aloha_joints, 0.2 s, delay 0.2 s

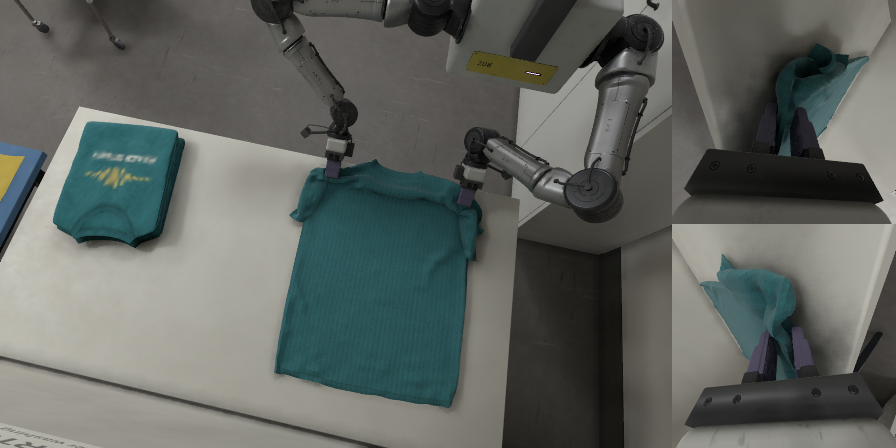R joints 72 87 -126 134 -17 -48 13, 342 -395 31, 74 0 -67, -67 0 -74, 22. L joints 82 -2 -132 125 26 -101 53, 342 -4 30, 75 0 -67, 67 0 75, 20. Torso joints 305. Base. Camera 893 -305 1138, -34 -4 -94, -21 98 3
[1.428, -0.028, -2.305, 2.189, 0.454, -1.769, 0.926, 0.21, 1.251, 1.526, -2.204, 2.338, -0.297, -0.832, 0.228, 0.24, 0.305, 0.000, 0.000, 0.000]

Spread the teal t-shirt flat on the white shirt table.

[1.425, -0.029, -2.297, 2.208, 0.457, -1.784, 0.934, 0.27, 1.247, 1.548, -2.204, 2.357, -0.297, -0.831, 0.217, 0.24, 0.305, 0.000, 0.000, 0.000]
